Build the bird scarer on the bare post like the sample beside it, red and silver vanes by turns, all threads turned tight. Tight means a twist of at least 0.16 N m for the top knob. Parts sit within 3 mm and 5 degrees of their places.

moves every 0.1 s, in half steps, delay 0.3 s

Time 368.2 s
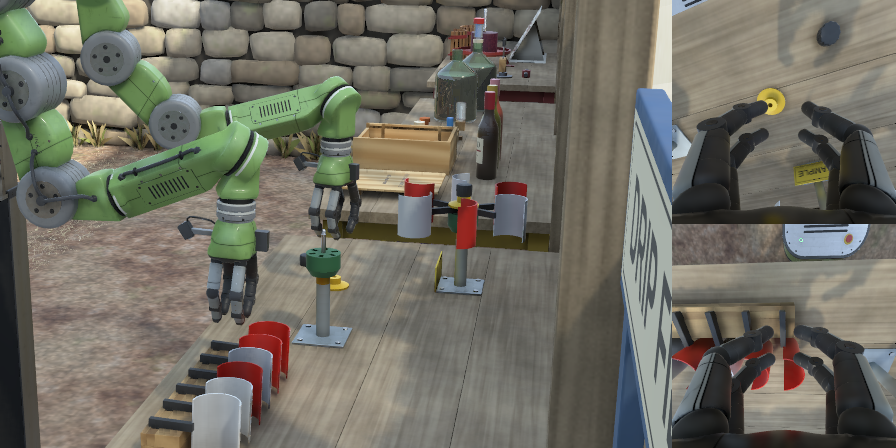C515 R459652663495600498519503598022t518481646i518519646m482519646r482481646e389609678 L499652781500600500549500587037t519527647i518474647m482474647r482526646e423599779

R497500497e504500499
R499500496 L497498497
hold
hold
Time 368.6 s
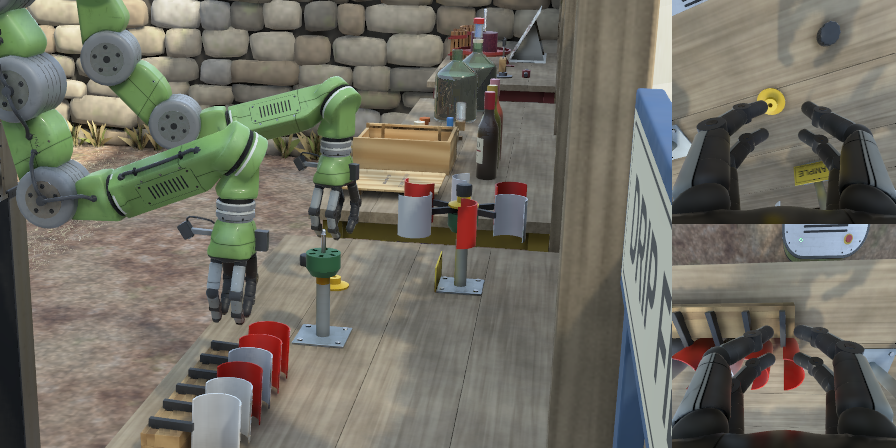C515 R459652663495600498519503598022t518481646i518519646m482519646r482481646e388609678 L499652781500600500549500587037t519527647i518474647m482474647r482526646e423599779

hold
R497514500
R497532500
R497542500500502500500
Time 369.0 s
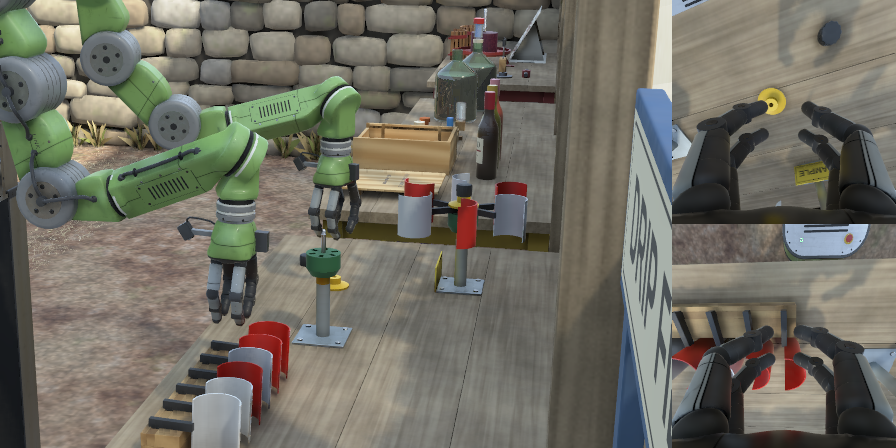C515 R459652662495600498519503598022t518481646i518519646m482519646r482481646e389609678 L499652780500600500549500587037t519527647i518474647m482474647r482526646e422599779

R499542499t500502500i500498500m500498500r500502500
R497536497t500504500i500496500m500496500r500504500
R496528499
R496514501t500504500i500496500m500496500r500504500
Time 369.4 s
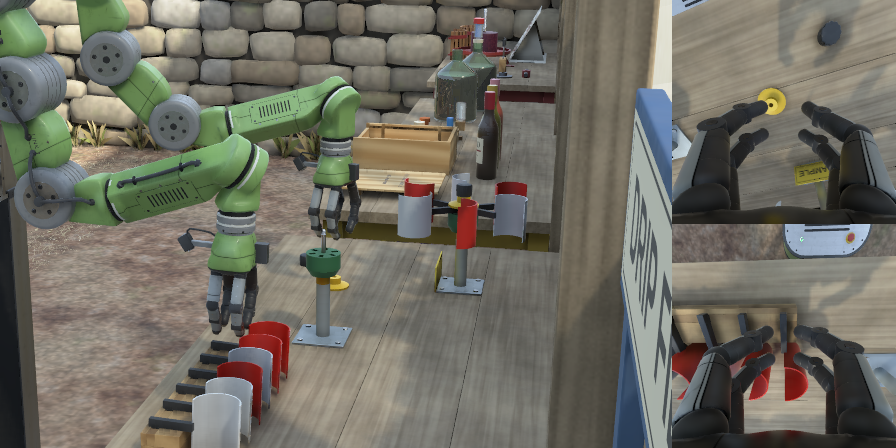C515 R459659662495600498520503598022t518481646i518519646m482519646r482481646e387609678 L499652780500600500549500587037t519527647i518474647m482474647r482526646e422599779

Rt500504500i500496500m500496500r500504500
Rt500504500i500496500m500496500r500504500
Rt500504500i500496500m500496500r500504500
Rt500499500i500496500m500496500r500504500
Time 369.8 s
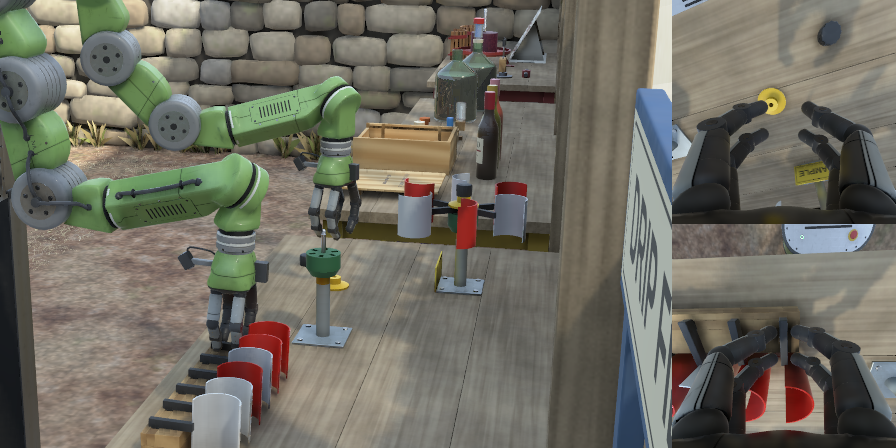C515 R459664662495600498520503598013t518486646i518515646m482515646r482485646e386609679 L499652780500600500549500587037t519527647i518474647m482474647r482526646e422599779

Ri500496500m500496500r500499500
R499496499t500504499i500497499m500497499r500504499
R500480500t500510497i500490495m500489495r500512495
R500462500500496500500t500514494i500483491m500483491r500520491
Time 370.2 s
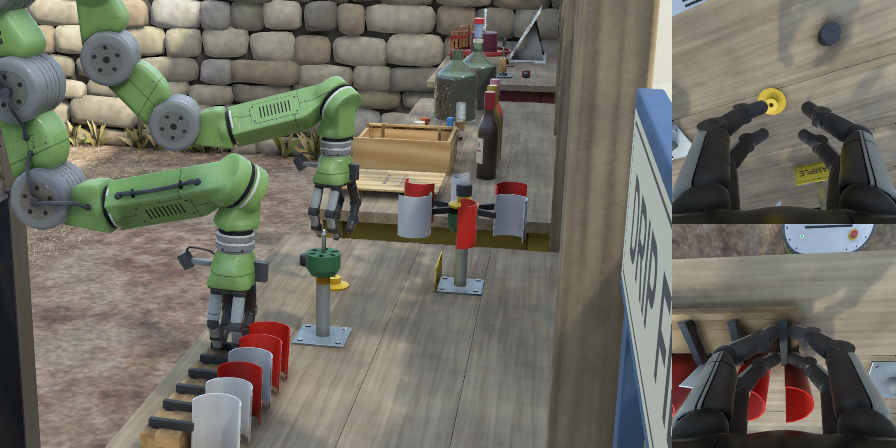C515 R459664662495600498520503598008t518488647i518511647m482511647r482488647e386609679 L499652780500600500549500587037t519527647i518474647m482474647r482526646e422599779

R500444503500480500500t500513494i500481490m500481490r500520490
R500436503503464500500m500482491r500519491
R501448504503464500500r500518491
R501464504501472501500
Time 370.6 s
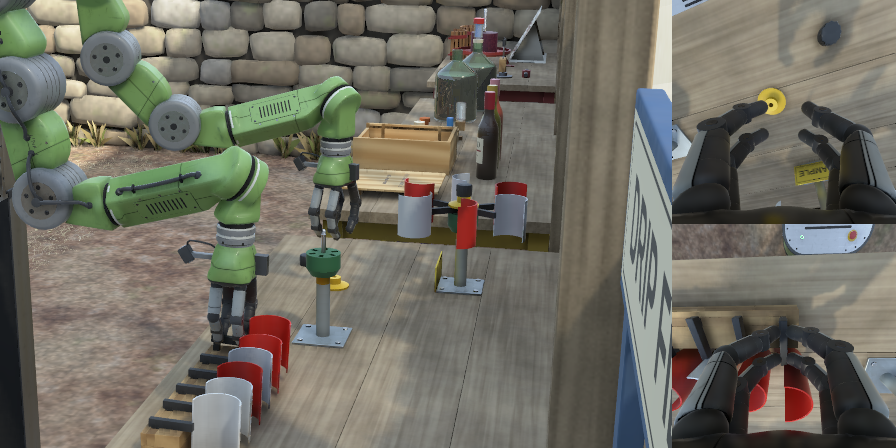C515 R459658662495600497517503599004t518490646i518510646m482509646r482490646e387609679 L499652780500600500549500587037t519527647i518474647m482474647r482526646e422599779

R500472506501478501500
R503476506501480501500
R503474506500480500500
R500472506501478499500
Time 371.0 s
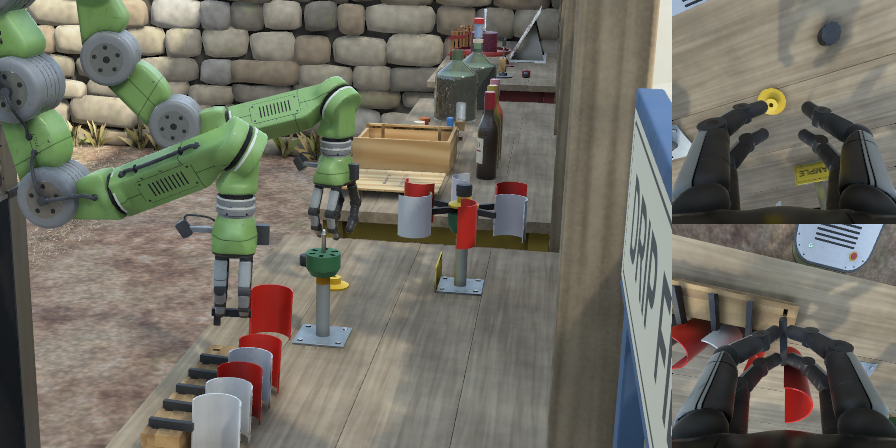C515 R459648663496600498493502600004t518490646i518510646m482509646r482490646e390609678 L499652780500600500549500587037t519527647i518474647m482474647r482526646e422599779

R501466510503472500500
R508452520503458500500
R515436530501446499500
R522432540501438499500
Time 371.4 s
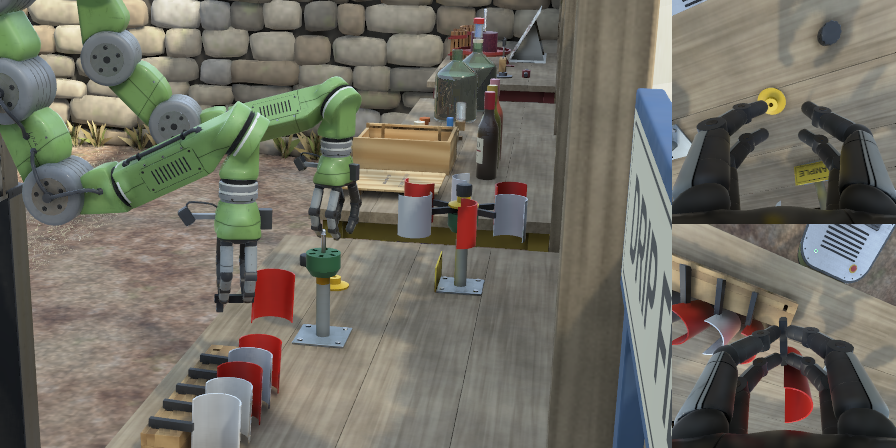C515 R460643664496600498477501597004t518490646i518510646m482509646r482490646e391605678 L499652780500600500549500587037t519527647i518474647m482474647r482526646e422599779

R529436550504432499500e521430510 Le503502500
R533444560504432499500
R537448567504432499500
R540456576503430497500 L497500500
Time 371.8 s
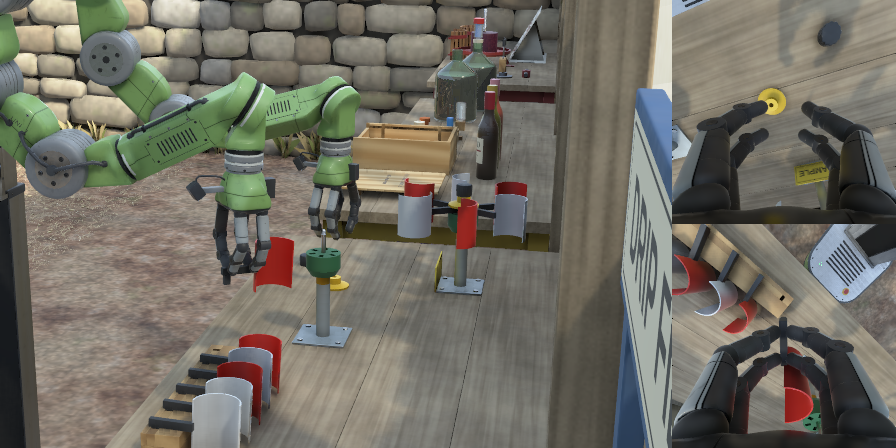C515 R464631672496600498439499580004t518490646i518510646m482509646r482490646e394591680 L499652780500600500549500587037t519527647i518474647m482474647r482526646e423599779

R542458581503430497500
R542462581504432499500
R541466580504432499500
R537478573503432497500
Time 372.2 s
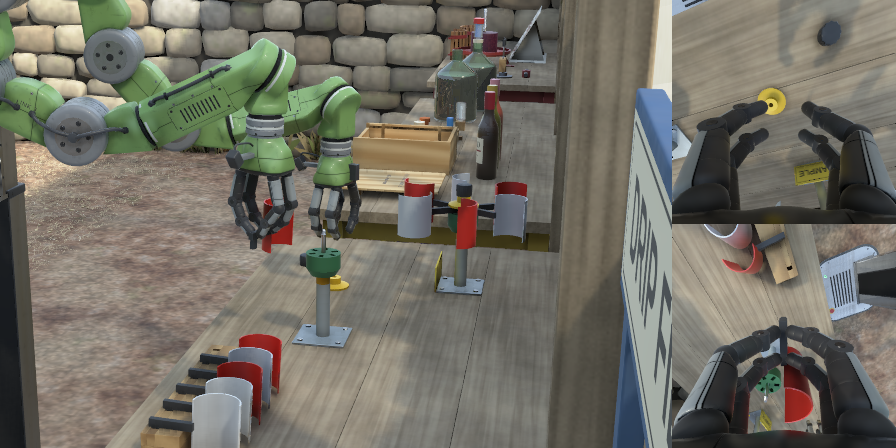C515 R472621687497600498408498539004t518490646i518509646m482509646r482490646e402582685 L499652780500600500549500587037t519527647i518474647m482474647r482526646e423599779

R531492564503432497500
R526510553501432499500
R520526541503432497500
R514546529503432497500
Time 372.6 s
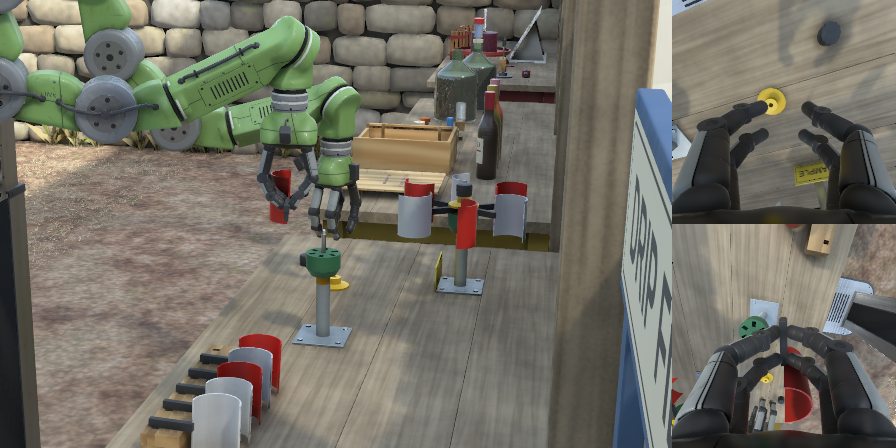C515 R481616704498600499401498488004t518490646i518509646m482509646r482490646e410576691 L499652781500600500549500587037t519527647i518474647m482474647r482526646e422599779

R508560517503436497500
R504556507503450497500
R500544500503466497500
R497524497500484497500
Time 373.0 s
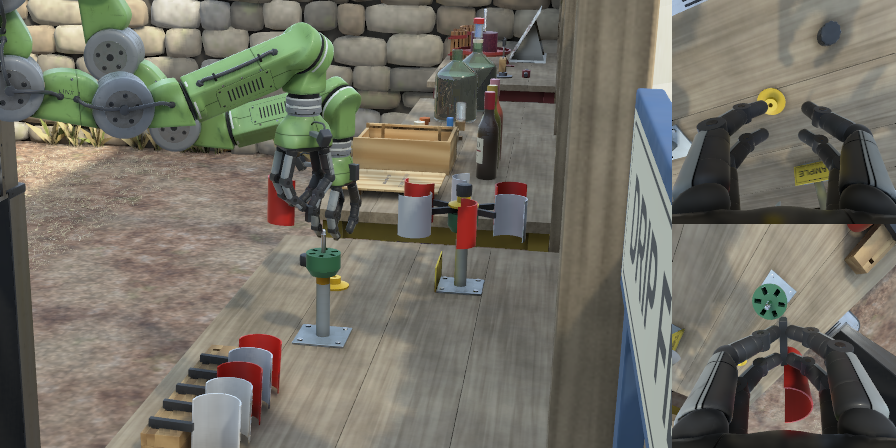C515 R485623712499600499419499441004t518490646i518509646m482509646r482490646e413578694 L499652781500600500549500587037t519527647i518474647m482474647r482526646e422600779

hold
hold
hold
hold
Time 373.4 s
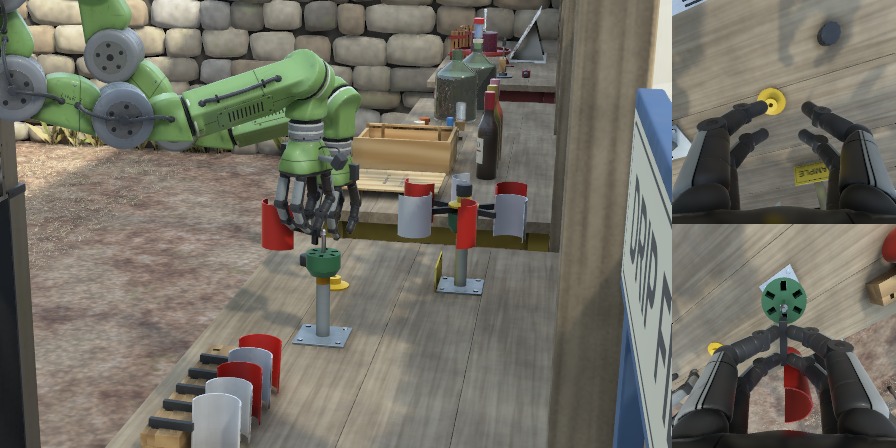C515 R486631713500600500434500425004t518490646i518509646m482509646r482490646e412581694 L499652781500600500549500587037t519527647i518474647m482474647r482526646e422599779

hold
R497500497
hold
R497498497
R497498497500498500500
hold
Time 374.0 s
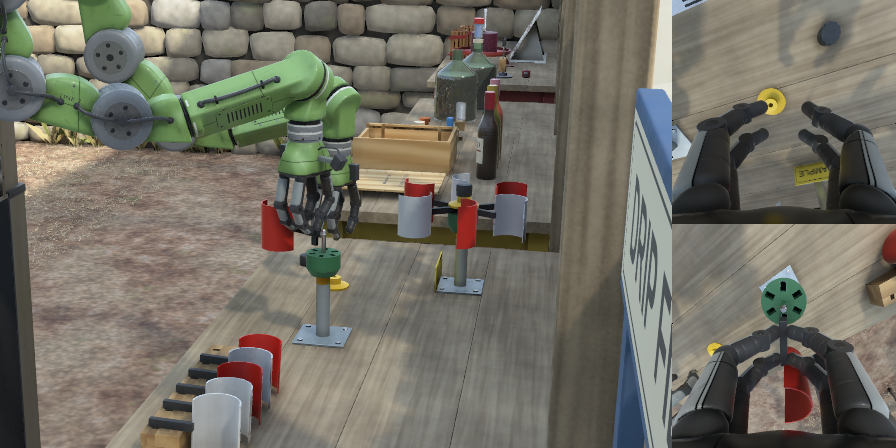C515 R486631713500600500433500426004t518490646i518509646m482509646r482490646e412581694 L499652781500600500549500587037t519527647i518474647m482474647r482526646e422599779

hold
R497502497503498500500t500511495i500486494m500486494r500515493
R499506496504496499500t500510496i500488495m500488495r500513494
R499512496t500509496i500489495m500489495r500512495
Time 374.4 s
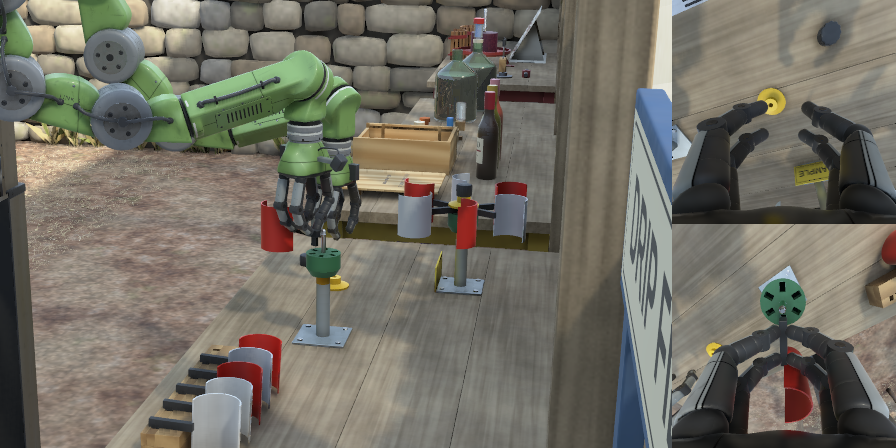C515 R486631713500600500434500425004t518490646i518509646m482509646r482490646e412581693 L499652781500600500549500587037t519527647i518474647m482474647r482526646e422599779

R497518497t500508496i500490495m500490495r500511495
R496522499501502501500i500490496m500491496r500510496
R499522499500504500500t500507497i500491496
R499514499r500509496
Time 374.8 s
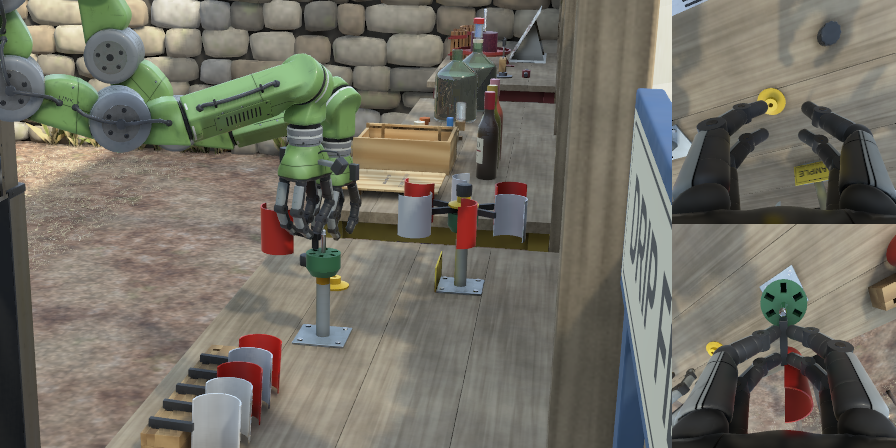C515 R486633712501600501435501424004t518490646i518510646m482510646r482490646e411582693 L499652781500600500549500587037t519527647i518474647m482474647r482526646e422599779

Rm500491496
hold
hold
Rt500503499i500495499m500495499r500504499
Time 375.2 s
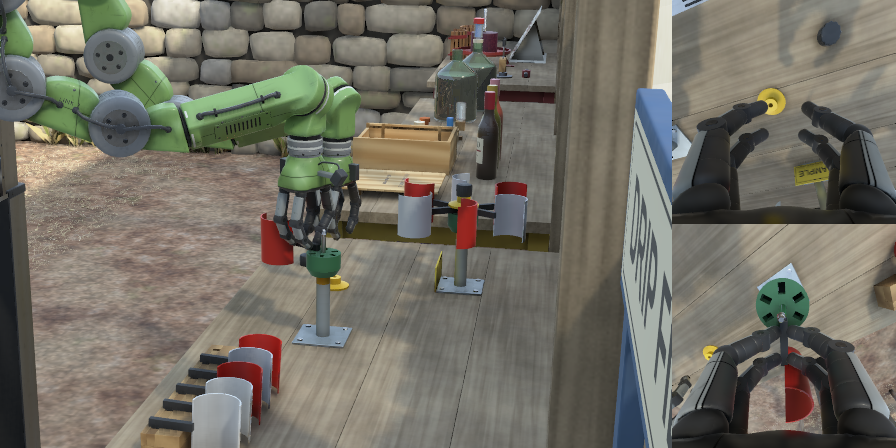C515 R486637713500600502434501425005t518490646i518510646m482510646r482490646e411584693 L499652781500600500549500587037t519527647i518474647m482474647r482526646e422599779

Rt500501500i500500501m500499500r500500501
Rt500499500i500501500m500501500r500499500
Rt500498499i500501499m500501499r500499499
Rt500498499i500502499m500502499r500498499
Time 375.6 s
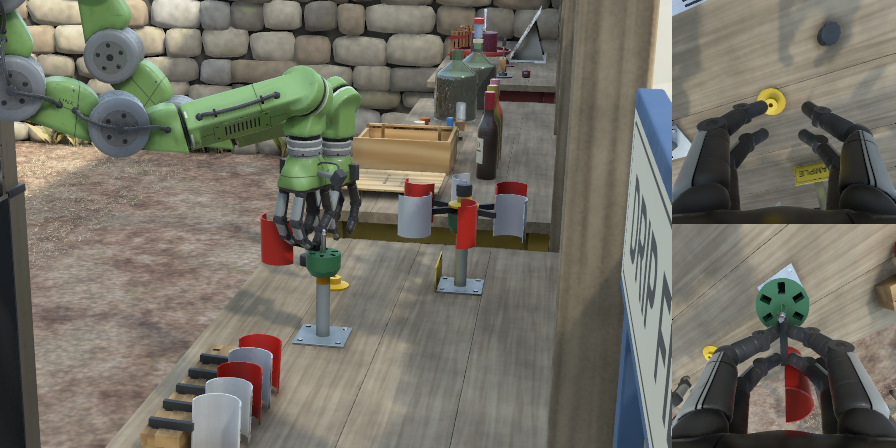C515 R486637712500600501434501425005t518490646i518511646m482511646r482489646e411584693 L499652781500600500549500587037t519527647i518474647m482474647r482526646e422599779

Rt500498500i500502500m500502500r500498500
Ri500502500r500498500
Rm500502500r500498500
R497486500t500495500i500505500m500505500r500495500
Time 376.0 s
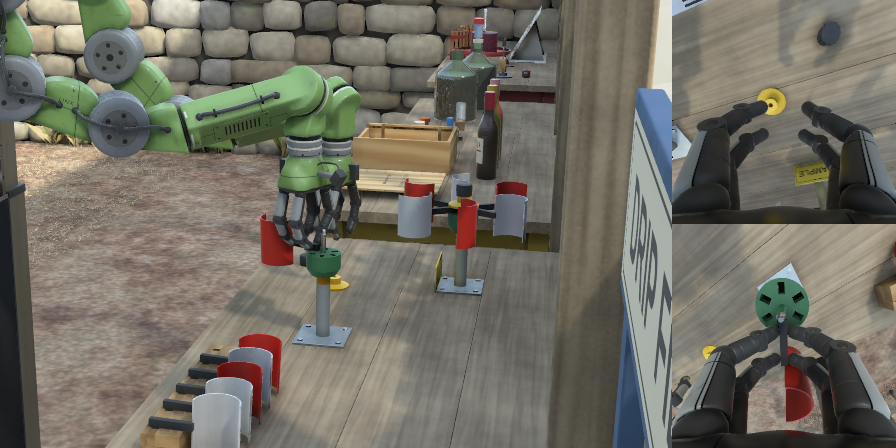C515 R486637712500600501434501425010t518487646i518513646m482513646r482487646e411584693 L499652781500600500549500587037t519527647i518474647m482474647r482526646e422599779

R497464500
R493442487500508500500i500504501m500504501
R485428467501522501500
R474438442500540503500
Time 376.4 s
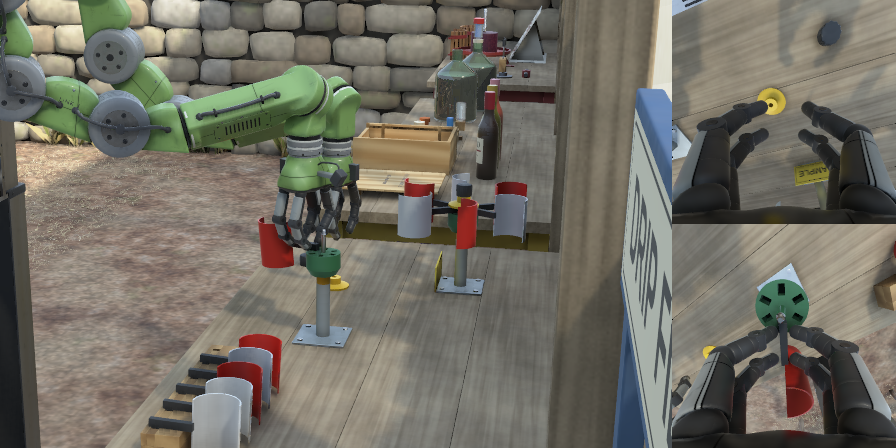C515 R486635712501600501434501425016t518484646i518516646m482516646r482484646e411582693 L499652781500600500549500587037t519527647i518474647m482474647r482526646e422599779

R465464420500558503500t500499501
R459490406499568504500
R456502403499572504500
R458506402497572503500
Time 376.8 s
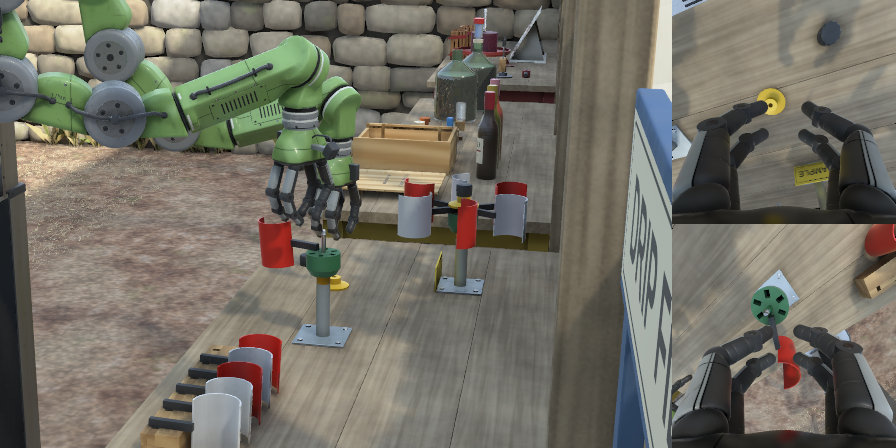C515 R483622704500600502419501441021t518482646i518519647m482519647r482482646e407580688 L499652781500600500549500587037t519527647i518474647m482474647r482526646e422599779

R458506402496572504500e465502473 Le503502500
R456506403496572504500e467494474
R456506403497572503500e471498475
R456506403497572503500e475504477
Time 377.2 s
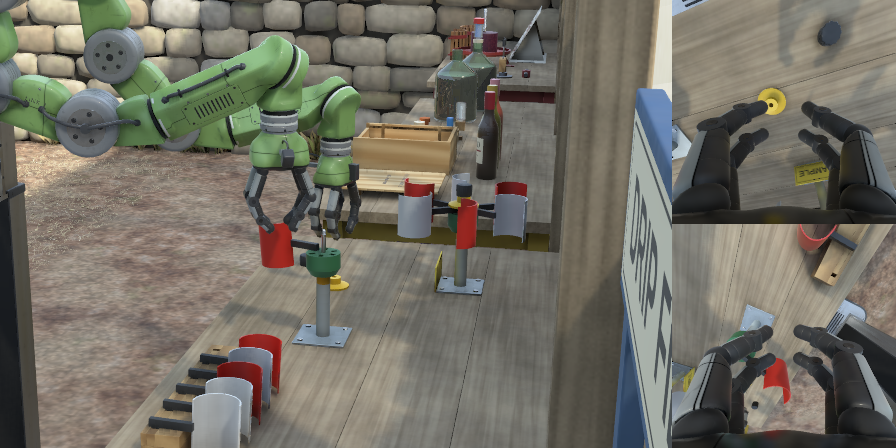C515 R474622683500600501401500489022t518481647i518519647m482519647r482482646e399582682 L499652780500600500549500587037t519527647i518474647m482474647r482526646e423600779

R458506402497572503500e479498478 Le503502500
R459510406494570503500
R462518414494570503500
R466526424496570501500
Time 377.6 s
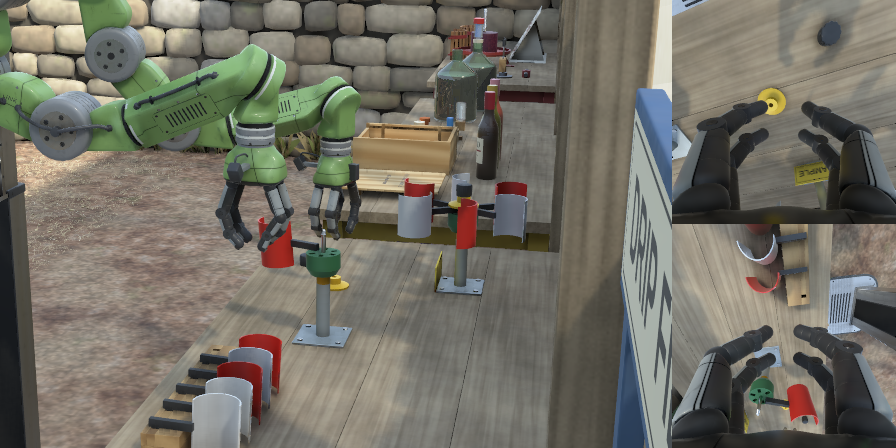C515 R465624663498600501409498541022t518481647i518519647m482519647r482482646e393582676 L499652781500600500549500587037t519527647i518474647m482474647r482526646e423600779

R471534433496570501500
R474546444494570503500
R480556456494570503500
R485566467494570500500
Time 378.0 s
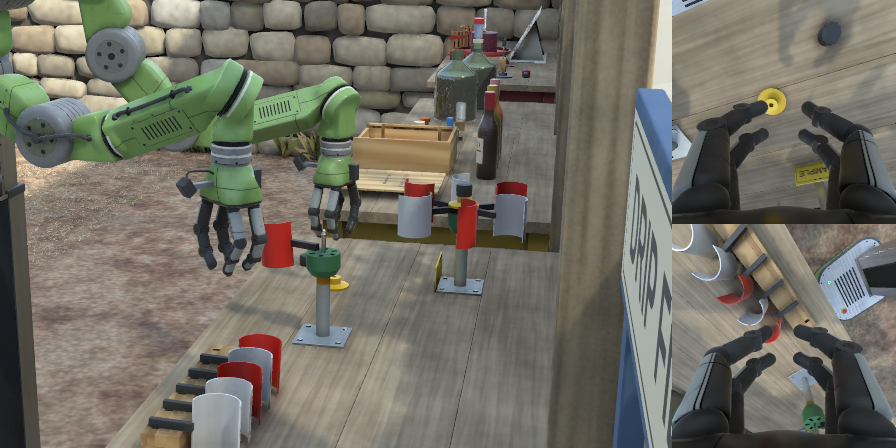C515 R458628645497600500442499582022t518481647i518519647m482519647r482482646e391586673 L499652780500600500549500587037t519527647i518474647m482474647r482526646e423600779

R488574479494568500500
R490570487494558500500
R494554494496544499500
R497534500497526497500
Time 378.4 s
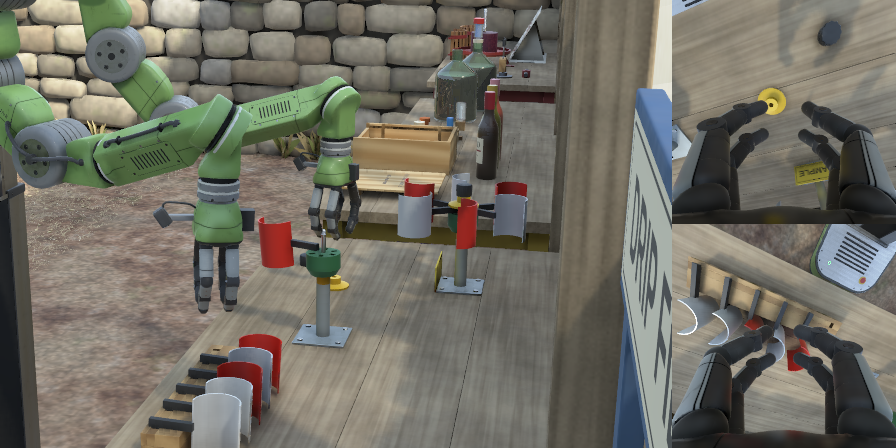C515 R454641636495600499491501600022t518481647i518519647m482519647r482482646e390595671 L499652780500600500549500587037t519527647i518474647m482474647r482526646e423600779

R499514501499512499500
hold
hold
hold
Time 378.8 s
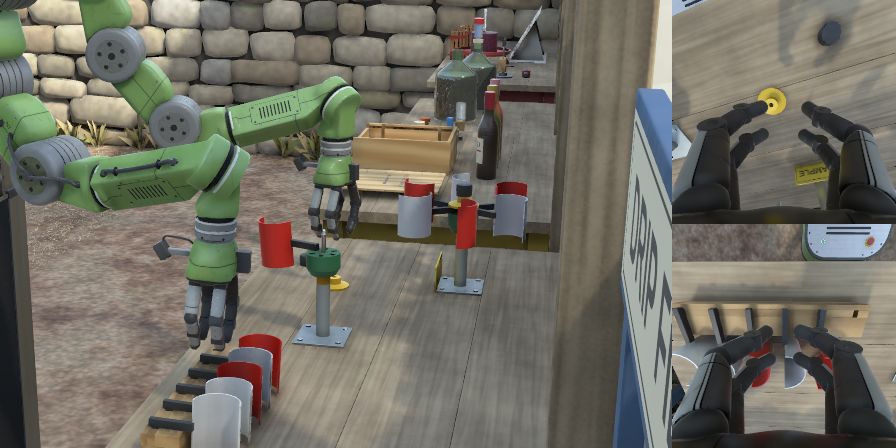C515 R454652634495600498519503598022t518481647i518519647m482519647r482482646e389598672 L499652780500600500549500587037t519527647i518474647m482474647r482526646e423600779

hold
R499498501
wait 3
R497516503e500516500 Le506512500
R496532501
R496540501
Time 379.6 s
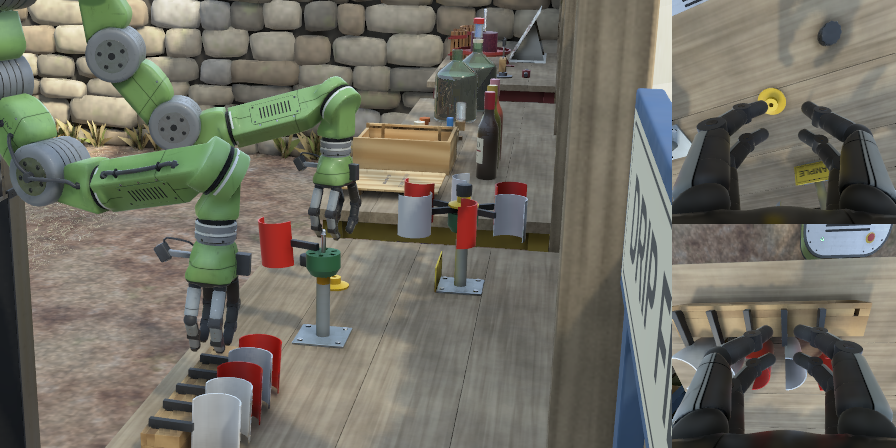C515 R454652635495600497519503598022t518481647i518519647m482519647r482482646e389598672 L499652780500600500549500587037t519527647i518474647m482474647r482526646e423600779

R497540500t500504500i500497500m500497500r500502501
R496538501t500506500i500494500m500494500r500504501
R496526499t500506500
R497512500t500506500i500494500m500494500r500506500
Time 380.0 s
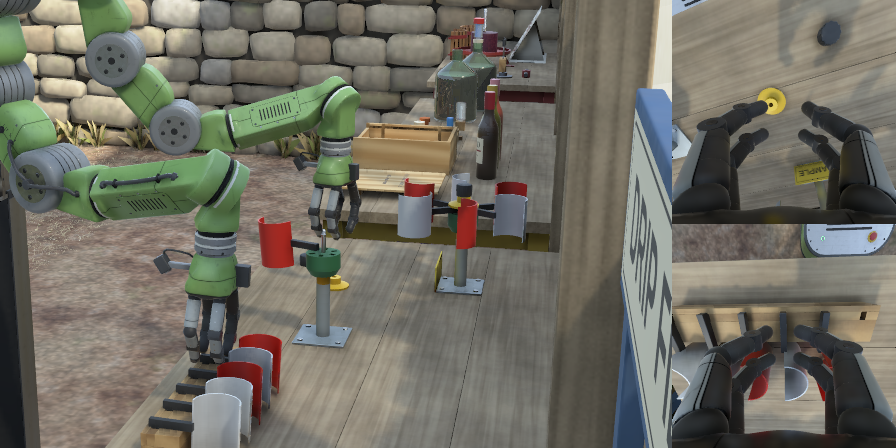C515 R454659635494600498519503598022t518481647i518519647m482519647r482482646e388602672 L499651780500600500549500587037t519527647i518474647m482474647r482526646e423601779

R499504501t500506500i500494500m500494500r500506500
Rt500504500i500494500m500494500r500506500
Rt500500499i500494499m500494499r500504499
Rt500507497i500492496m500492496r500508496
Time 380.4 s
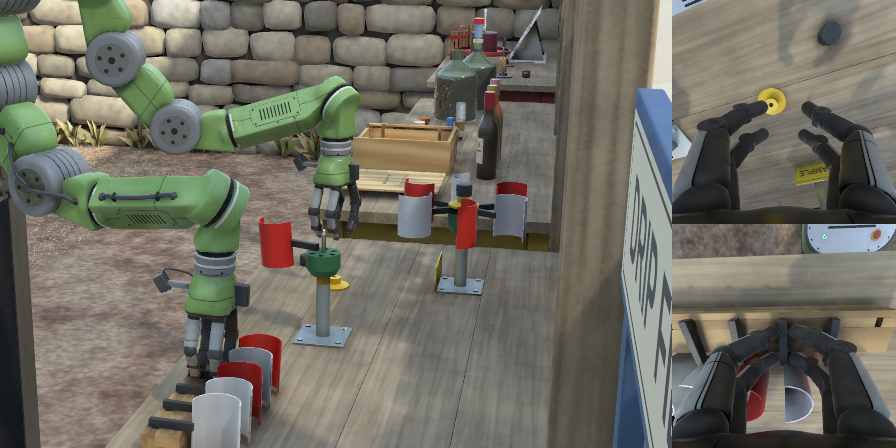C515 R453664635494600498519503598009t518488647i518512647m482512647r482487647e388603672 L499652780500600500549500587037t519527647i518474647m482474647r482526646e423601779

Rt500513494i500486492m500486492r500515492
R497496500t500517492i500481490m500481490r500522489
R499478501r500521490
R501458501t500515493
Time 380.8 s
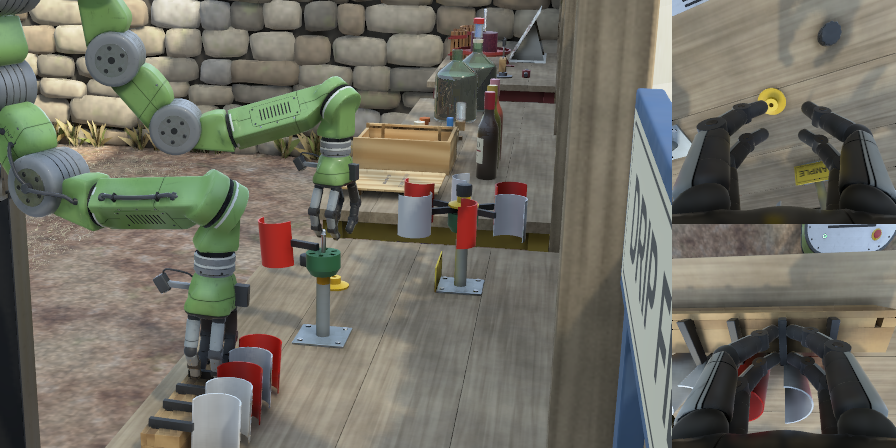C515 R453664635495600497519504598005t518489647i518509647m482509647r482489647e388603672 L499652780500600500549500587037t519527647i518474647m482474647r482526646e423601779

R500438503r500519491
R499422501
R500406503
R501398507500496500500
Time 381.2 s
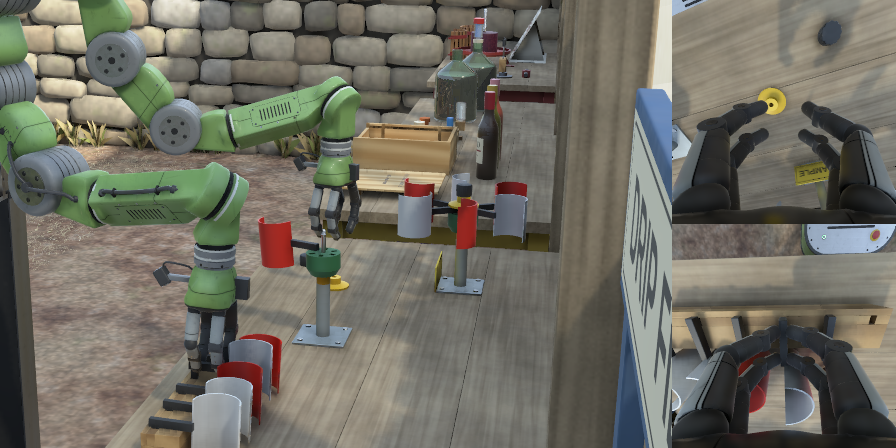C515 R453658635495600497519504598004t518490646i518509646m482509646r482490646e388601672 L499652780500600500549500587037t519527647i518474647m482474647r482526646e423601779

R514402526503488500500
R525414549503480500500e517438506 Le503502500
R536436571503470500500e517434514 Le503504500
R542456584503464500500e519448517 Le503504500
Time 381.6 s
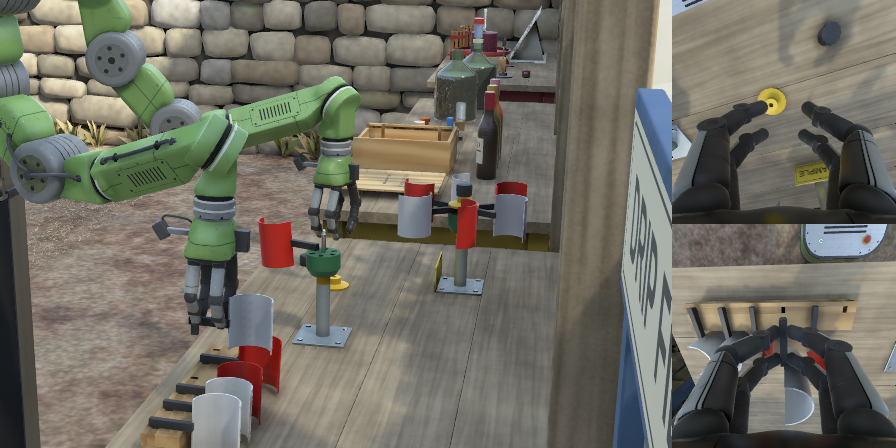C515 R454638636496600497517504598004t518490647i518509646m482509646r482490646e391594672 L499652780500600500549500587037t519527647i518474647m482474647r482526646e423601779

R545466590503460500500e524460519 Le503504500
R546468591503460500500
R546468591503460500500
R545468590504462499500
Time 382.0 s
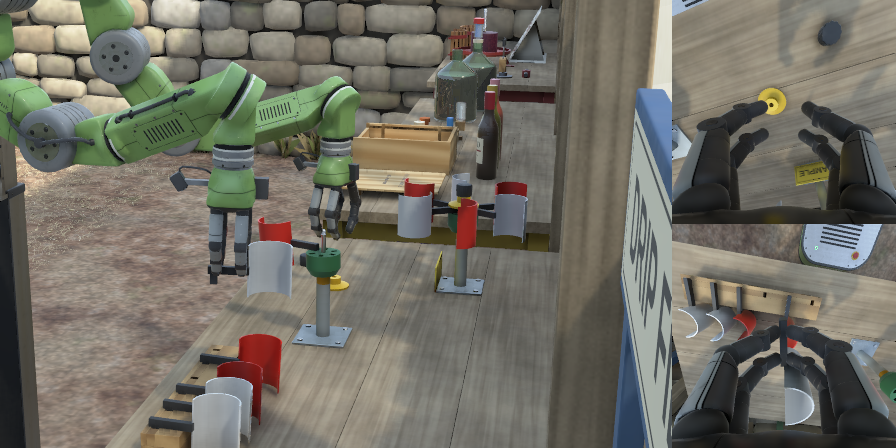C515 R462626652496600498494502600004t518490646i518509646m482509646r482490646e394582675 L499652780500600500549500587037t519527647i518474647m482474647r482526646e423602779

R545468590503462497500
R545468590503460497500
R545468590503460497500
R545468590504460499500
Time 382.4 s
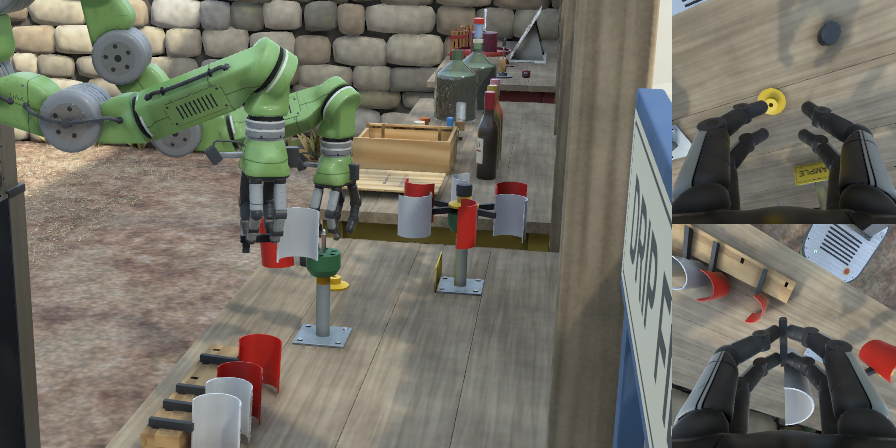C515 R473619671496600498465500594004t518490646i518509646m482509646r482490646e402577680 L499652780500600500549500587037t519527647i518474647m482474647r482526646e423602779

R546470591504462499500
R546470591503462497500e549462536 Le504488501
R545472590503460497500
R542478587503456497500
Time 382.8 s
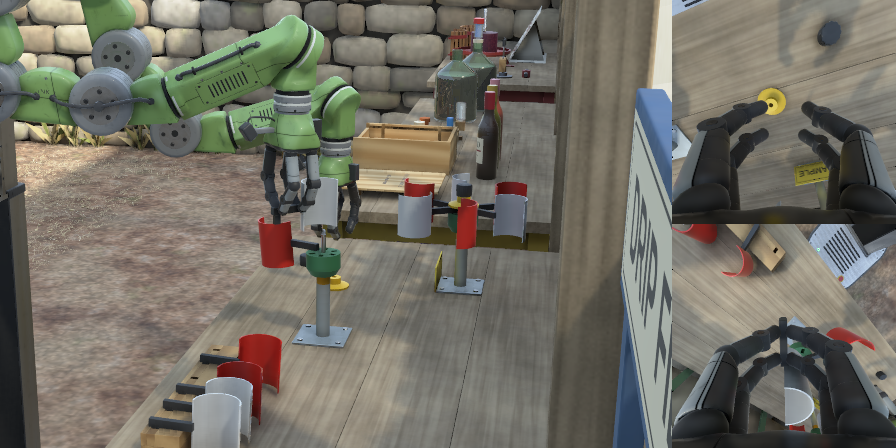C515 R483613691497600499439499579004t518490646i518509646m482509646r482490646e412570687 L499652781500600500549500587037t519527647i518474647m482474647r482526646e423602779

R537514576503450497500
R527554557503448497500
R515582530503452497500
R504590507501460496500
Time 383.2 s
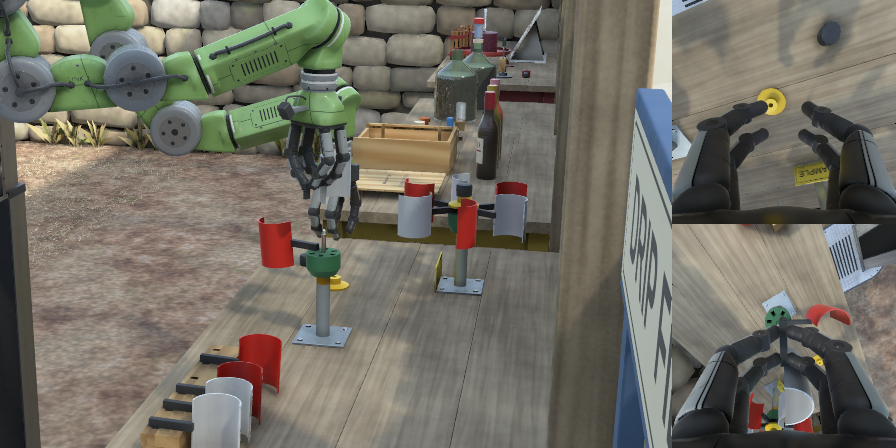C515 R493608711498600499417499556004t518490646i518509646m482509646r482490646e422564695 L499652781500600500549500587037t519527647i518474647m482474647r482526646e423602779

R497578494501472496500
R496556493503480497500
R496528496
R497508497
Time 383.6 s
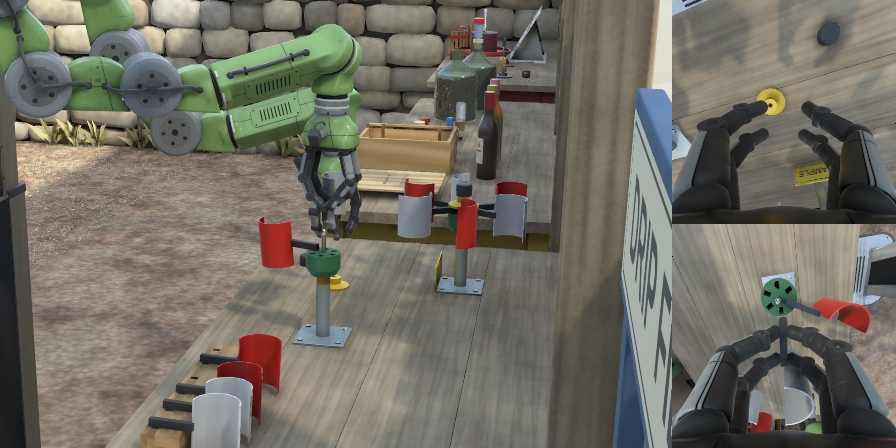C515 R496625717499600499403499526004t518490646i518509646m482509646r482490646e422572697 L499652781500600500549500587037t519527647i518474647m482474647r482526646e423602779

R499500499500500497500i500480490
hold
hold
hold
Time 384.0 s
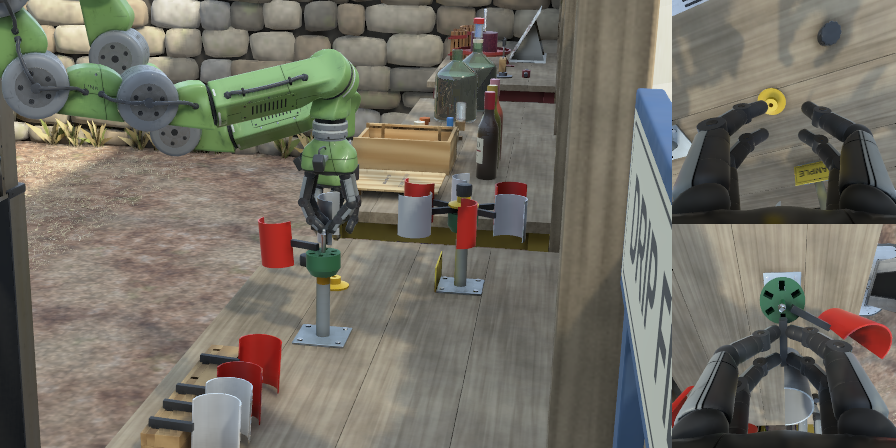C515 R496631717500600500402500520004t518490646i518509646m482509646r482490646e422574696 L499652781500600500549500587037t519527647i518474647m482474647r482526646e423602779

hold
R496498496
hold
R496498496
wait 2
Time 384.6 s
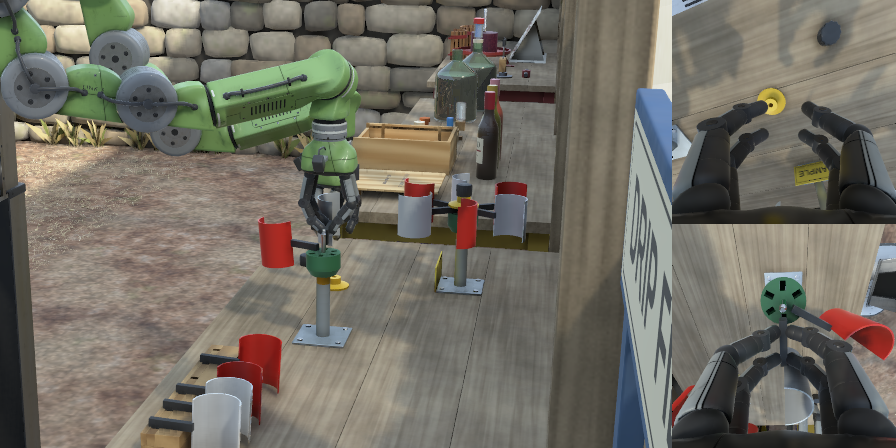C515 R496631716500600500402500520004t518490647i518509646m482509646r482490646e421574696 L499652781500600500549500587037t519527647i518474647m482474647r482526646e423602779

hold
R496504501497498500500t500512495i500483492m500484493r500517493
R494510503496496501500t500511496i500485493m500485494r500515494
R496516501497496500500t500510496i500486493m500487494r500513494
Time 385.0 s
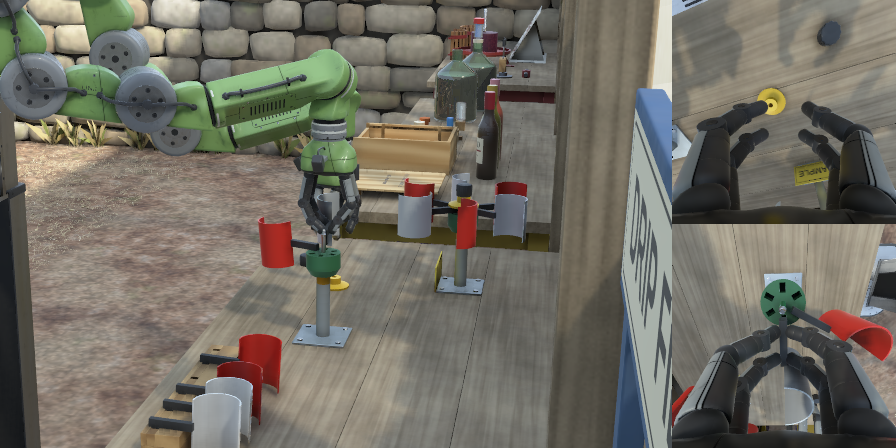C515 R496631716500600500402500520004t518490647i518509646m482509646r482490646e421574696 L499652781500600500549500587037t519527647i518474647m482474647r482526646e423602779

R499518499i500487494m500488494r500512494
R497520497t500509496i500488495m500488495r500512495
R497520497m500489495r500511495
R497514497r500511496
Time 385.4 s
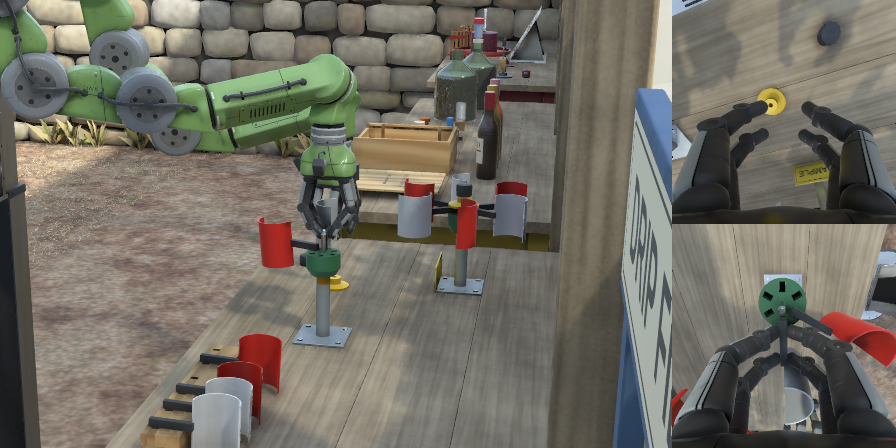C515 R496634717500600498402501518004t518490647i518510646m482509646r482490647e421575697 L499652781500600500549500587037t519527647i518474647m482474647r482526646e423602779

Rt500508497i500488495
Rr500510496
Ri500489495m500490496
Rt500506498i500491497m500492497r500508497
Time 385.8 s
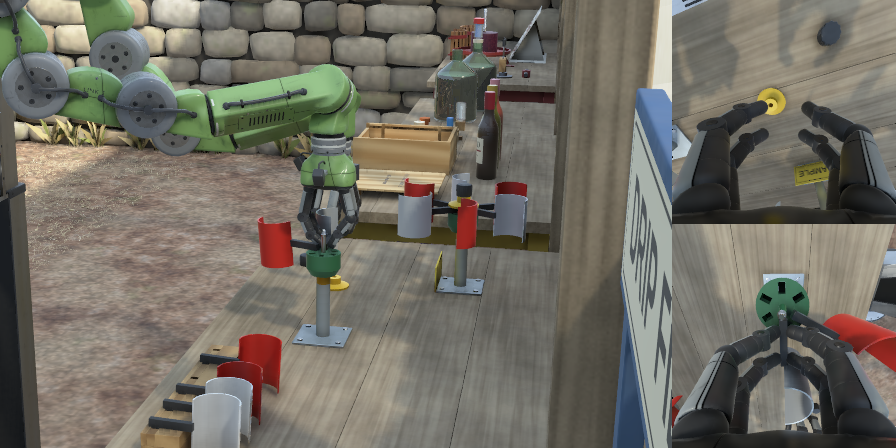C515 R496637716500600498402501518004t518490647i518510647m482510646r482489647e421577697 L499652781500600500549500587037t519527647i518474647m482474647r482526646e423602779

Rt500502499i500497499m500497499r500503499
Rt500499500i500501500m500501500r500499500
Rt500499500i500501500m500501500r500499500
Rt500498500i500502500m500502500r500498500
Rt500497500i500502500m500502500r500498500
Rt500495500i500504500m500504500r500496500
Ri500504500r500497500
